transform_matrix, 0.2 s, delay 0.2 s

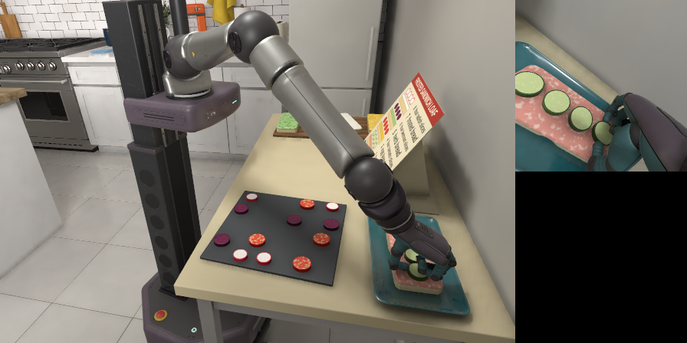R 731 -239 26, 0 0 -100, 97 22 0, 20, tips 17 22 106, 17 71 108, 6 43 73, -10 40 65, -21 39 58. Base. Camera 683 -800 522, -40 78 -47, 90 44 -4
matrix: -0.224 0.975 0.003 0.731 0.975 0.224 -0.001 -0.239 -0.002 0.002 -1.000 0.026; gripper: 0.020; thumb: 0.017 0.022 0.106; index: 0.017 0.071 0.108; middle: 0.006 0.043 0.073; ring: -0.010 0.040 0.065; little: -0.021 0.039 0.058
base: 0.000 0.000 0.000

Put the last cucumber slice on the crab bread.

matrix: -0.224 0.975 0.002 0.731 0.975 0.224 -0.001 -0.239 -0.002 0.002 -1.000 0.027; gripper: 0.030; thumb: 0.016 0.015 0.107; index: 0.016 0.078 0.107; middle: 0.006 0.043 0.074; little: -0.021 0.039 0.059
